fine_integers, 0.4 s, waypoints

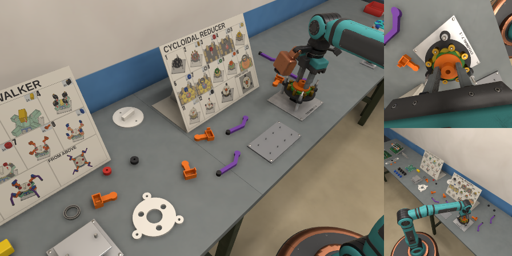R 620 -67 96, 0 0 -100, -100 6 0, 36. Base. Camera -38 772 741, 63 -36 -69, -43 -90 7
62032,-6694,9649,-21554,22813,13,3613,0,0,0

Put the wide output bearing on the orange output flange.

61786,-5562,14080,-21546,22806,-1,3613,-6,4,-1
